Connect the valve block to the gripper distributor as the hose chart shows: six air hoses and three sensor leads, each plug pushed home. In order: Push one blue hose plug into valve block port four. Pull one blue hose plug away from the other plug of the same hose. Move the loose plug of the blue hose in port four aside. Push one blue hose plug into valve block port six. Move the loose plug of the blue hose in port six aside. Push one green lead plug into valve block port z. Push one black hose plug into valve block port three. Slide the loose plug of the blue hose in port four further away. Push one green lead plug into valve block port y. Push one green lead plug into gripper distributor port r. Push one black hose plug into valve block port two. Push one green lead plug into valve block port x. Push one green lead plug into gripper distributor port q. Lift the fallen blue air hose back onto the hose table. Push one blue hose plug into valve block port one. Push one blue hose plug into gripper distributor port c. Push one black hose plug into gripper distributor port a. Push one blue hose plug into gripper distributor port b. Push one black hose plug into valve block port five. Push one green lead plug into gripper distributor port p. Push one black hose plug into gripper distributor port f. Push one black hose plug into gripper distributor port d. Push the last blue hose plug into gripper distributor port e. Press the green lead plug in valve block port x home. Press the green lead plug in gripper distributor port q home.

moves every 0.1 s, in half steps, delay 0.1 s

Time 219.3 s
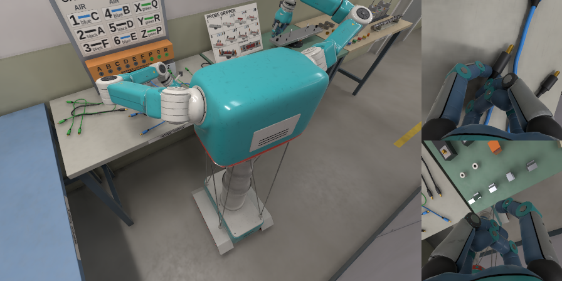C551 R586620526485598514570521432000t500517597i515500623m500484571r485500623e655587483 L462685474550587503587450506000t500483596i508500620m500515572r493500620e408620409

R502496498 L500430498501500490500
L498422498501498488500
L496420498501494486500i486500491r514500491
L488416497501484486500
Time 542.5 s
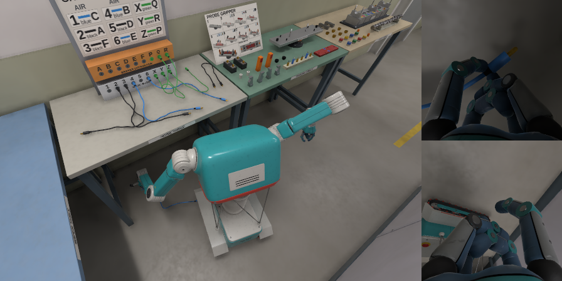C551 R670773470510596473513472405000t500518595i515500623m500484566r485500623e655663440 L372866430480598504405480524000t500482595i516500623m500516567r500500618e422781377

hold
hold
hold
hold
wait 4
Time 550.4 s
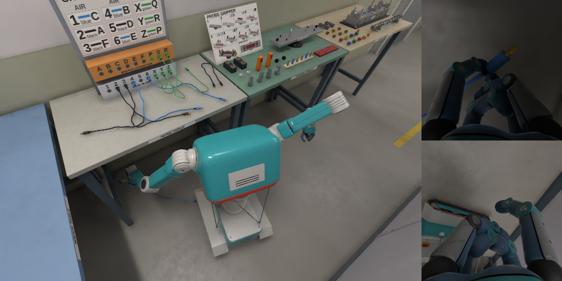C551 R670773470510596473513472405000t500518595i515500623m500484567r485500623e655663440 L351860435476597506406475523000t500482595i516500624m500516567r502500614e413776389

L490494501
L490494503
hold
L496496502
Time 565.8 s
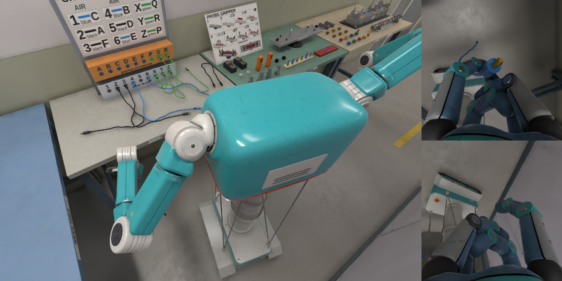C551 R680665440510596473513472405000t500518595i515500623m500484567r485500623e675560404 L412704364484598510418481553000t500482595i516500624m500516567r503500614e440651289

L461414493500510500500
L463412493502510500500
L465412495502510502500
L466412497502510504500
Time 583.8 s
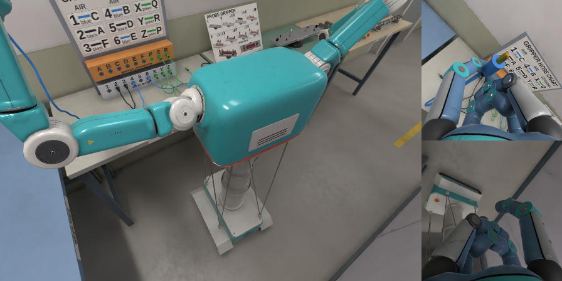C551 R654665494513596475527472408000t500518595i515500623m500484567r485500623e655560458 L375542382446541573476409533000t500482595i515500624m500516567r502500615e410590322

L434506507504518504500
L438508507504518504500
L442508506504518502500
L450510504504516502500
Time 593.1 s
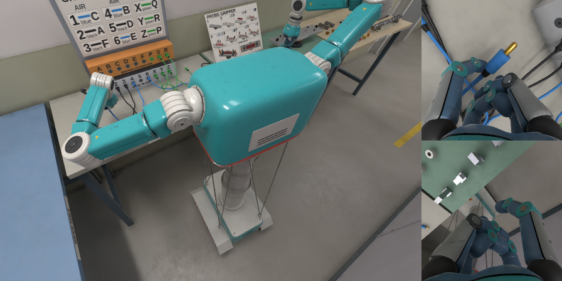C551 R599631518496600507562508422000t500518595i515500623m500484567r485500623e649559466 L379666436468587538443450566000t500482595i516500623m500516567r485500624e402631344

R409442539511480515500 L496528504
R440452529511482513500 L500514504
R485470515507490510500 L500504502
R508484505502496506500
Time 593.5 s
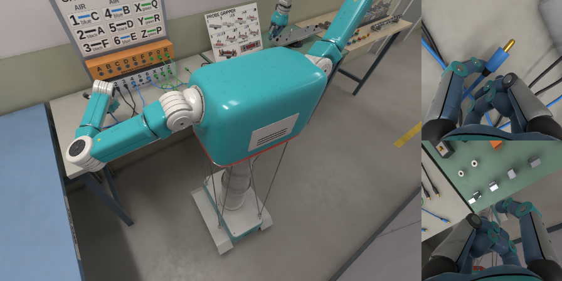C551 R584621525488598513570518431000t500518595i515500623m500484567r485500623e640553468 L378672437468586539445450566000t500482595i516500623m500516567r485500624e403634345

hold
hold
hold
hold
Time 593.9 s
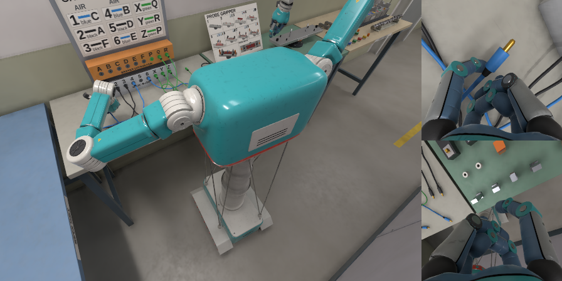C551 R584619526485598514571521432000t500518595i515500623m500484567r485500623e642554468 L378672437468586539444450566000t500482595i516500623m500516567r485500624e403634345

hold
hold
hold
hold
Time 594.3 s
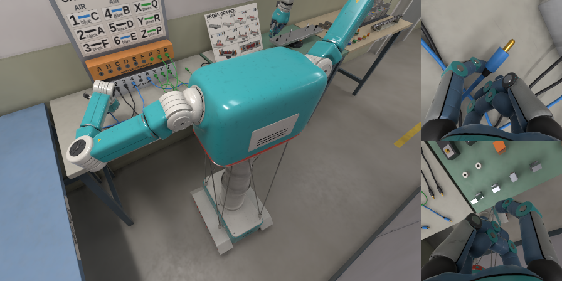C551 R584619526485598514571521432000t500518595i515500623m500484567r485500623e642555468 L378672437468586539444450566000t500482595i516500623m500516567r485500624e403634345

L505492492
L511488485
L518480477
L524476468
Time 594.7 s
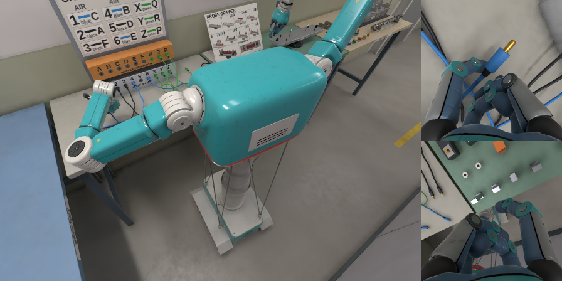C551 R584619526485598514571521432000t500518595i515500623m500484567r485500623e642555468 L380670435468586539444450566000t500482595i516500623m500516567r485500624e403633343

L527474464
L527474466
L520478474
L515486483
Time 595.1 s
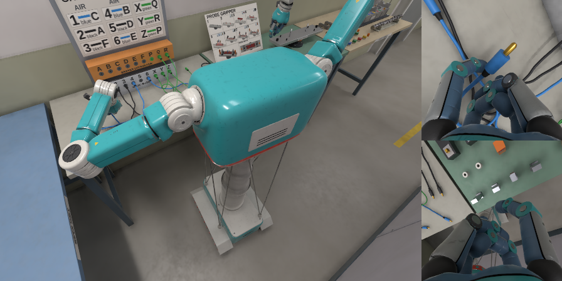C551 R584619526485598514571521432000t500518595i515500623m500484567r485500623e642554468 L386665427468586539445450566000t500482595i516500623m500516567r485500624e405628335

L507492491
hold
hold
hold
L496502506500498500500
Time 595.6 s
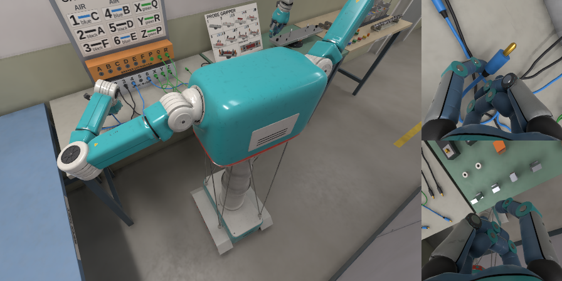C551 R584619526485598514571521432000t500518595i515500623m500484566r485500623e642554468 L387664426468586539445450566000t500482595i516500623m500516567r485500624e405627334

L491508513
L484518523498498498500
L481524534498496498500
L479526540498494498500
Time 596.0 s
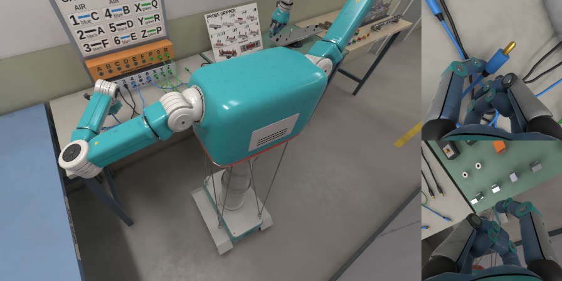C551 R584619526485598514571521432000t500518595i515500623m500484567r485500623e642555468 L385666429468587538443451566000t500482595i516500623m500516567r485500624e404629337

L477526538498494498500
L479526536498496498500
L482526531498496498500
L484526527498496498500
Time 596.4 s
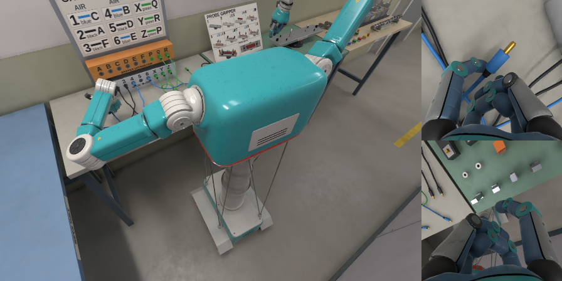C551 R584619526485598514571521432000t500518595i515500623m500484567r485500623e642555468 L379674438468588534439453564000t500482595i516500623m500516567r485500624e402635350

L486524523500496498500
L491522519500496498500
L493522515498496500500
L495522512498498500500
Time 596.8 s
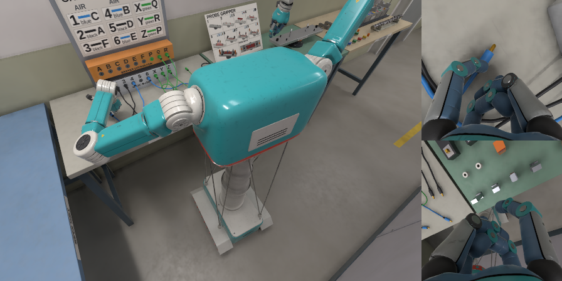C551 R584619526485598514571521432000t500518595i515500623m500484567r485500623e642555468 L376679443468589533437454563000t500482595i515500623m500516567r485500624e402638354

L497518512498498498500
L498518506i501500502
L498510504i502500502
L500502502500498500500i501500500
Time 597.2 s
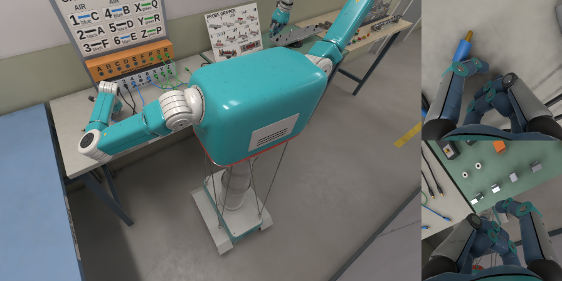C551 R584620526485598514571521432000t500518595i515500623m500484567r485500623e642555468 L375684445468590531435456562000t500482595i515500623m500516567r485500624e403641358

hold
Li500500499
L500498498
L500498498i508500500r492500500
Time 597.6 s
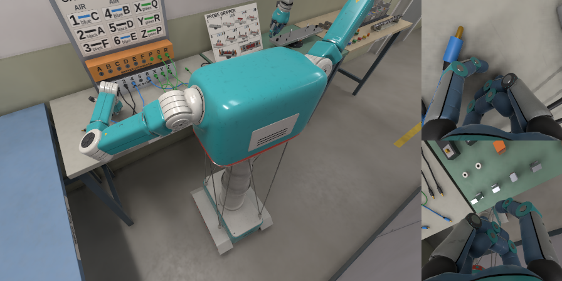C551 R584619526485598514571521432000t500518595i515500623m500484566r485500623e642554468 L375684446468590530435456562000t500482595i515500623m500516567r485500623e403641358

Li508500500r493500499
Li508500500r493500499
Li510500500r490500500
Li510500501r489500501
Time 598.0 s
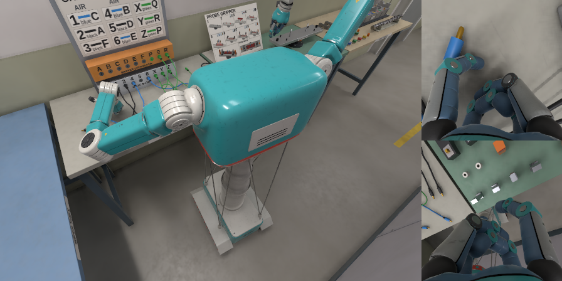C551 R584619526485598514571521432000t500518595i515500623m500484567r485500623e642554468 L375684446468590530435456562000t500482595i523500623m500516567r478500623e403641358

Li511500501r488500501
Li512500500r488500500
Li512500500r491500500
Li512500499r495500500
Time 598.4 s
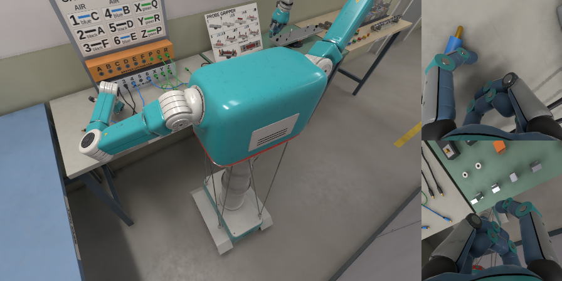C551 R584619526485598514571521432000t500518595i515500623m500484567r485500623e642554468 L375684446468590530435456562000t500482595i534500623m500516567r465500623e403641358

Li513500499
Li512500499
Li501500500
Li494500501r499500500
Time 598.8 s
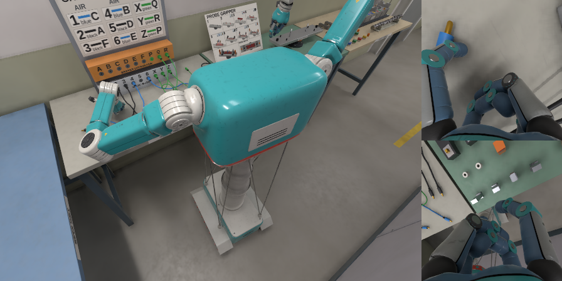C551 R584619526485598514571521432000t500518595i515500623m500484567r485500623e642555468 L375684446468590530435456562000t500482595i548500622m500516567r462500623e403641358

Li492500501
Li493500501
Li491500500
L504492498i490500500
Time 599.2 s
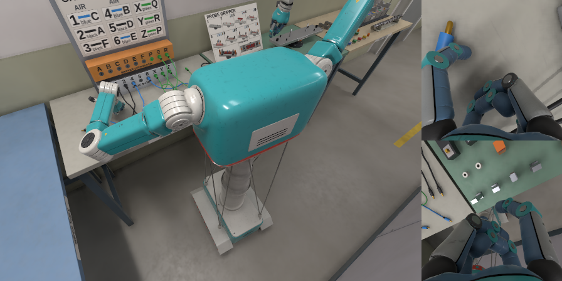C551 R584619526485598514571521432000t500518595i515500623m500484567r485500623e642554468 L375684446468590530435456562000t500482595i541500623m500516567r461500623e403641358

L506482494i491500500
L509462487500498500500i499500500
L515446481502494500500i505500500
L513442467502480502500i506500500
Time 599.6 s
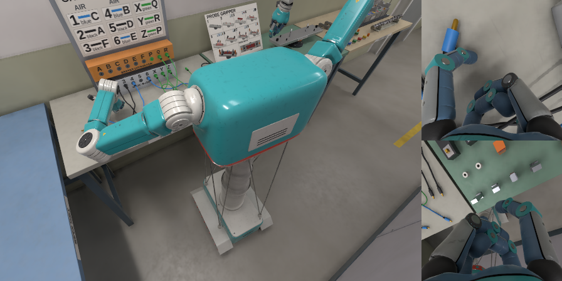C551 R584619526485598514571521432000t500518595i515500623m500484566r485500623e642555468 L377679444468590530434456561000t500482595i534500623m500516567r461500623e402639357

L506446451502462506500i505500500
L501466442505452508500
L499490436505452508500
L492518454502468504500
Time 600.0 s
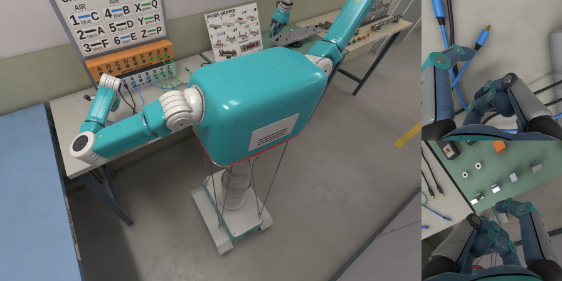C551 R584619526485598514571521432000t500518595i515500623m500484567r485500623e642554468 L378670433456587522422451539000t500482595i539500623m500516567r461500623e402636351

L489540483500486502500
L490542499
L492528503
L498514502
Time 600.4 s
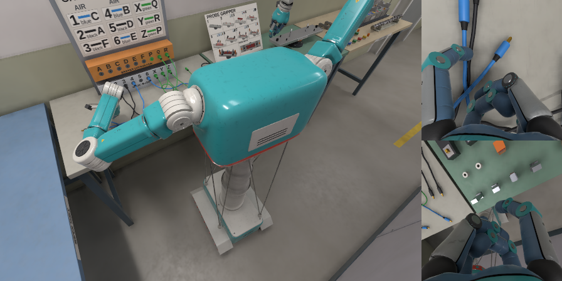C551 R584619526485598514571521432000t500518595i515500623m500484567r485500623e642555468 L376678429453587518419450530000t500482595i539500623m500516567r461500623e404639348

L500502500
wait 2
Li495500500r504500500
Li493500502r507500502
Lr507500502
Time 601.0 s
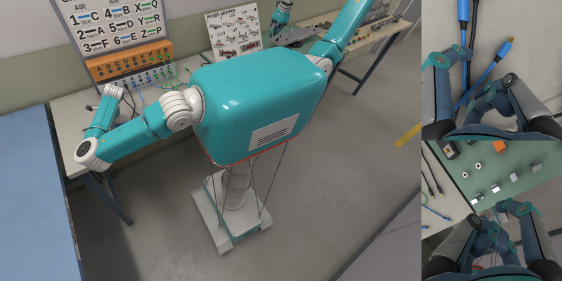C551 R584619526485598514571521432000t500518595i515500623m500484567r485500623e642555468 L376679429453586518419450530000t500482595i539500623m500516567r461500623e404639348

Li493500502r508500502
Li490500500r510500500
Li489500499r511500499
Li489500498r512500498
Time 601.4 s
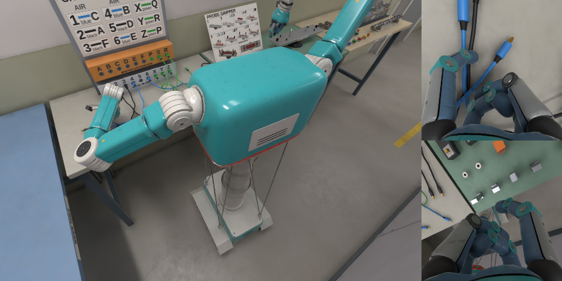C551 R584619526485598514571521432000t500518595i515500623m500484567r485500623e642555468 L376679429453586518419450530000t500482595i530500625m500516567r471500626e404639348

Li489500498r511500498
hold
Li495500499
hold
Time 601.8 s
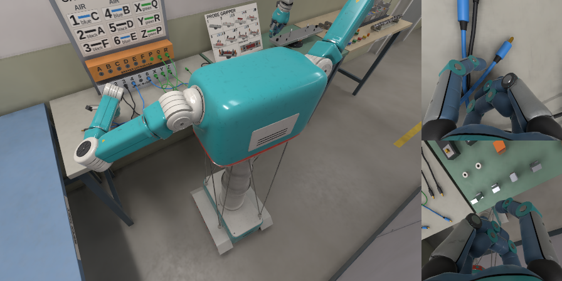C551 R584619526485598514571521432000t500518595i515500623m500484567r485500623e642555468 L376679429453586518419450530000t500482595i517500623m500516567r484500623e404639348

hold
L494502502i499500500
L489506507500498500500
L487512509498496500500
L485516509
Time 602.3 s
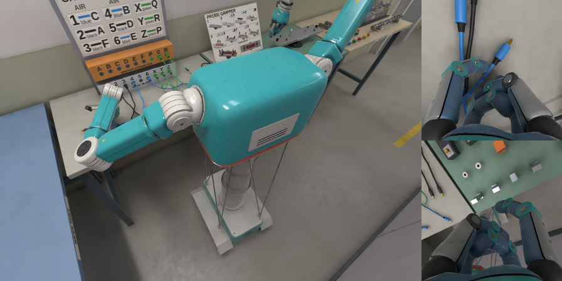C551 R584619526485598514571521432000t500518595i515500623m500484567r485500623e642554468 L374679430453586518419450530000t500482595i515500623m500516567r485500623e404640349

L487518507500498500500
L490518503
L492518503
L494516502
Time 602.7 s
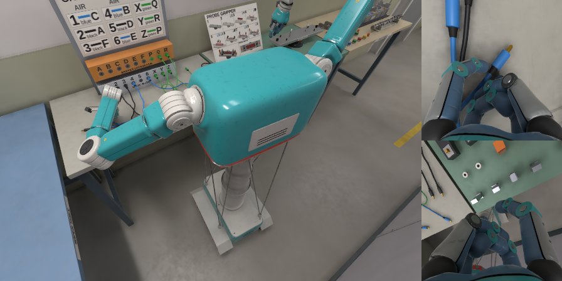C551 R584619526485598514571521432000t500518595i515500623m500484566r485500623e642555468 L371684432453587516418450529000t500482595i515500623m500516567r485500623e405642351

hold
L498512498i502500502r498500502
R498498500 Lr496500502
Li503500503r495500503
Li493500500r507500500
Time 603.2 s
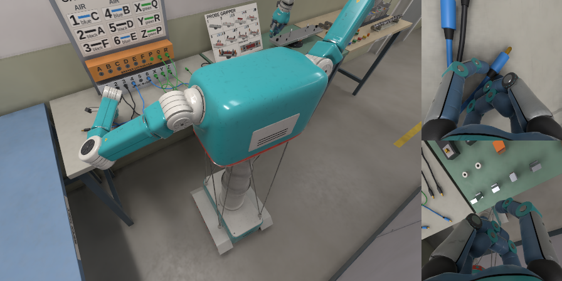C551 R585619526485598514571521432000t500518595i515500623m500484567r485500623e642555468 L371684432452586517419449529000t500482595i514500622m500516567r486500622e405642352

Li490500497r511500496
Li491500497r510500496
Li497500499r503500499
Li500499501r500500501
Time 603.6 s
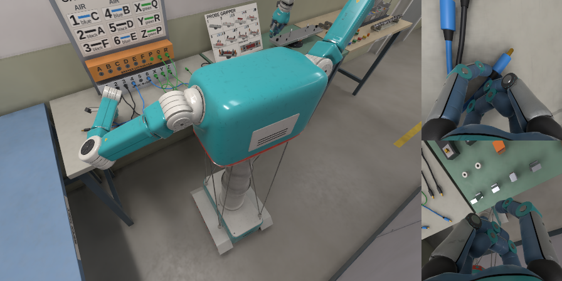C551 R585620526485598514571521432000t500518595i515500623m500484566r485500623e642555468 L370684432452586517419449528000t500482595i509500621m500516567r492500621e405642352

Li502499502r499499501
Li503499502r497499502
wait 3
Li486500491r514500491
hold
hold
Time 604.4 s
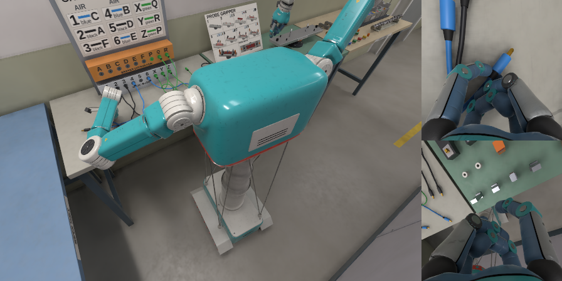C551 R585619526485598514571521432000t500518595i515500623m500484567r485500623e642555468 L370685432452586517419449528000t500482595i507500621m500516567r493500621e405643352

Li491500494r509500494
hold
hold
hold
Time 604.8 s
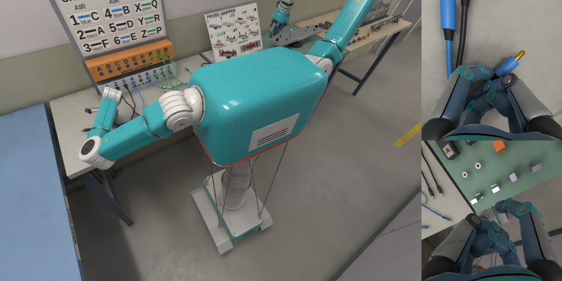C551 R585619526485598514571521432000t500518595i515500623m500484567r485500623e642555468 L370685432452586517418450529000t500482595i504500618m500516567r496500618e405643352

hold
hold
hold
hold
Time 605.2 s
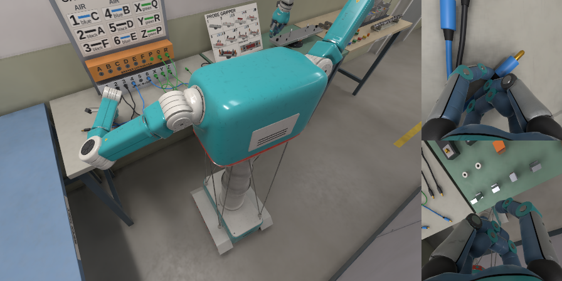C551 R585619526485598514571521432000t500518595i515500623m500484567r485500623e642555468 L370685432452586517418450529000t500482595i504500618m500516567r496500618e405643352

Li511500505r489500505
hold
Li511500505r489500505
Li515500506r485500506
